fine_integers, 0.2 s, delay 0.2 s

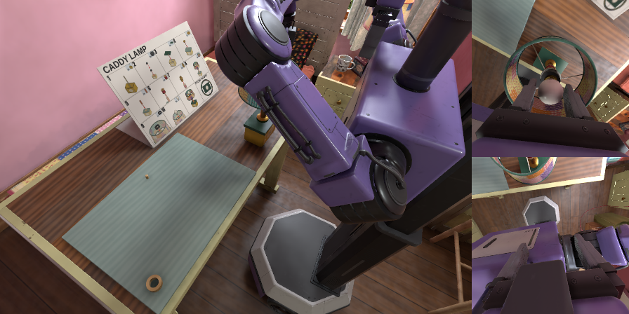R 147 -145 1166, 0 0 -100, 0 -100 0, 94. L 374 -116 1047, 0 1 -100, 28 -96 -1, 54. Base. Camera 175 546 1436, 26 -58 -77, -89 -46 5
14719,-14455,116607,-31409,-1,27,9400,37424,-11579,104734,-31033,-4499,-57,5395,0,0,0

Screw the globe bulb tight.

14730,-14454,116634,-31409,0,20,9400,37446,-11592,104801,-25489,-18250,-2,5395,0,-8,0
